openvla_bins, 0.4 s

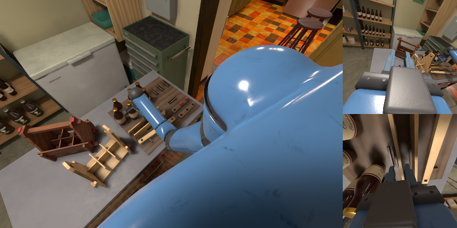R -182 18 920, 0 53 85, 74 57 -36, 30. L -452 396 262, -53 -64 56, 84 -48 25, 26. Base. Camera 878, 0 -54 -84

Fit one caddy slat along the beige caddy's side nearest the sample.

128 142 148 128 129 130 80 128 128 128 128 128 128 71 128 128 128
